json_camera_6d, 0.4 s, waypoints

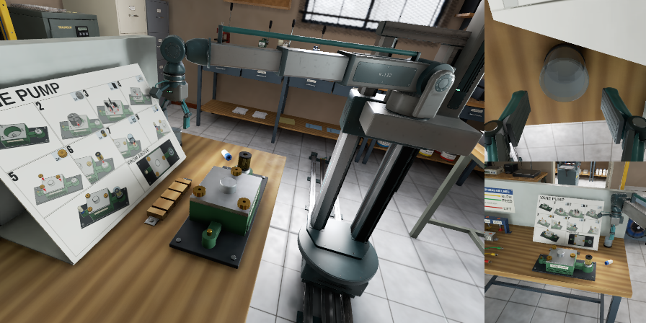R -224 -131 821, -12 85 51, -94 -26 22, 70. Base. Camera 411, 12 -85 -51
{"arm": {"position": [-0.224, -0.131, 0.821], "rotation": [-0.314, 0.452, -0.835, -0.942, -0.257, 0.216], "gripper": 0.070}, "base": [0.000, 0.000, 0.000]}

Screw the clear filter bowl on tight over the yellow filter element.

{"arm": {"position": [-0.232, -0.094, 0.829], "rotation": [-0.314, 0.452, -0.835, -0.942, -0.257, 0.216], "gripper": 0.070}, "base": [0.000, 0.000, 0.000]}
